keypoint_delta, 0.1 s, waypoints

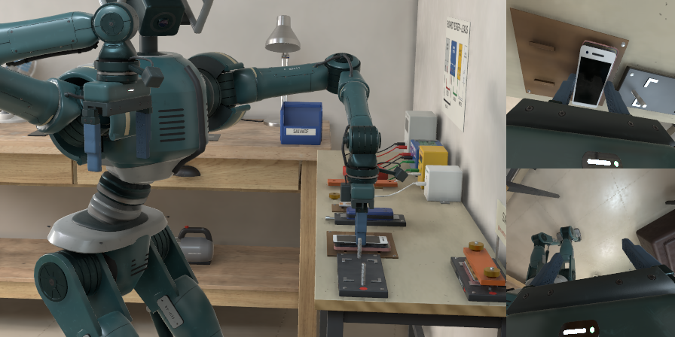R -208 266 1300, 0 100 0, -50 0 -87, 110. L 236 526 1748, 1 100 0, -8 0 -100, 53. Base. Camera 1362, 0 21 98, 100 -1 0

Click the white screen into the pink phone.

R500500500 L499502499501500507499501493 B500500500
